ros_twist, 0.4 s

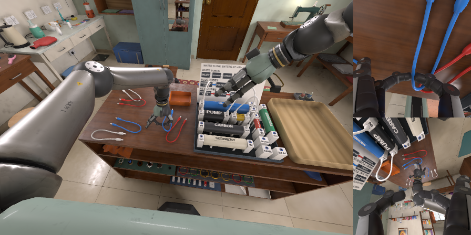R 541 -143 1179, 21 57 -79, -91 42 7, 24, tips 0 -22 129, 23 96 134, 0 20 130, -23 101 130. L 578 135 845, -22 3 -97, 8 -100 -5, 2, tips 0 12 130, 23 -90 139, 0 -8 131, -23 -89 139. Base. Head 6 50. Camera 132 6 1475, 63 6 -77, 10 -100 0

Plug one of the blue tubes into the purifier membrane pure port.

right_twist: {linear: {x: 0.000, y: 0.000, z: 0.000}, angular: {x: 0.00, y: 0.00, z: 0.00}}
right_gripper: {position: 0.024}
right_thumb: {thumb_x: 0.000, thumb_y: 0.000, thumb_z: 0.000}
right_index: {index_x: 0.000, index_y: 0.000, index_z: 0.000}
right_middle: {middle_x: 0.000, middle_y: 0.000, middle_z: 0.000}
right_ring: {ring_x: 0.000, ring_y: 0.000, ring_z: 0.000}
left_twist: {linear: {x: -0.002, y: 0.000, z: 0.003}, angular: {x: 0.00, y: 0.00, z: 0.00}}
left_gripper: {position: 0.000}
left_thumb: {thumb_x: 0.000, thumb_y: 0.000, thumb_z: 0.000}
left_index: {index_x: 0.000, index_y: 0.014, index_z: 0.009}
left_middle: {middle_x: 0.000, middle_y: 0.000, middle_z: 0.000}
left_ring: {ring_x: 0.000, ring_y: 0.017, ring_z: 0.010}
cmd_vel: {linear: {x: 0.000, y: 0.000}, angular: {z: 0.000}}
head: {pan: 0.00, tilt: 0.00}
